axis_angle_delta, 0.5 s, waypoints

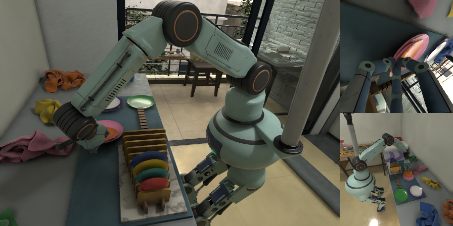R 511 17 50, -12 -63 -77, -14 -75 64, 0, tips 0 -10 146, 6 4 146, -5 4 146. Base. Camera 440 627 548, -24 -81 -53, -97 23 9

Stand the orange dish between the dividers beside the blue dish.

position: -1.6 1.4 7.8; rotation: 0.98 -0.13 0.12 13.0; gripper: 1.0; thumb: 0.0 1.7 -0.9; index: -2.0 -1.2 -1.5; middle: 2.0 -1.2 -1.6
base: 0.0 0.0 0.0
